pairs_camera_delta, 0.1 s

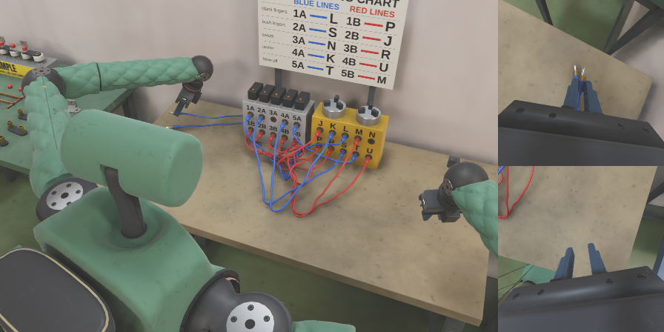R 456 121 1223, 2 42 91, 100 -5 0, 27. L -258 -199 1800, -45 61 65, 19 -64 74, 12. Base. Camera 1076, -3 -76 -65

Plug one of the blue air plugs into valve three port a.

R: position x=+0 y=-1 z=+0 | L: position x=+14 y=+19 z=-31 rotation rx=+0.5 ry=+11.8 rz=+10.0 grip=-12 | base forward=+0 left=+0 turn_left=+0.0
